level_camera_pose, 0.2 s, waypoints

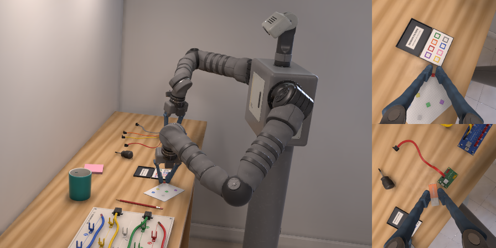R -12 696 1998, -11 98 15, 82 0 57, 20. L -21 781 1710, -8 89 45, 99 0 17, 9. Camera 798, 3 31 95, 100 -8 0
R497674749489598515582500557020 L495695678492589545599500517009

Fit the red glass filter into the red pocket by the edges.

R497674749489598515582500557011 L495694678492589545599500517010
